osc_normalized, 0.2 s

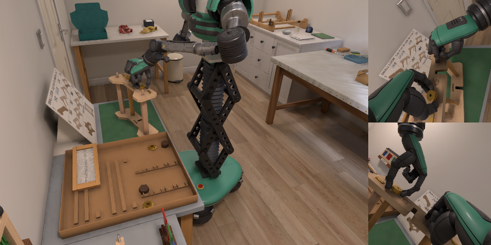R 437 42 239, 54 35 -77, 64 42 64, 0, tips 21 44 80, 17 50 125, 6 44 74, -10 41 66, -22 39 59. L 402 150 246, -2 2 -100, -82 57 3, 26, tips 17 -26 124, 23 -66 124, 7 -68 124, -10 -41 61, -22 -39 55. Base. Camera 565 1252 750, -27 -80 -54, -95 32 0

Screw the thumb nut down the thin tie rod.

[0.000, 0.000, 0.000, 0.000, 0.000, 0.000, 1.00, 0.000, 0.000, 0.000, 0.000, 0.000, 0.000, 0.000, 0.000, 0.000, 0.000, 0.000, 0.000, 0.000, 0.000, 0.000, 0.016, 0.008, -0.001, -0.001, -0.006, 0.002, 0.45, 0.000, 0.000, 0.000, 0.000, 0.009, -0.001, 0.000, 0.010, 0.000, 0.000, 0.000, 0.000, 0.000, 0.000, 0.000, 0.000, 0.000, 0.000]
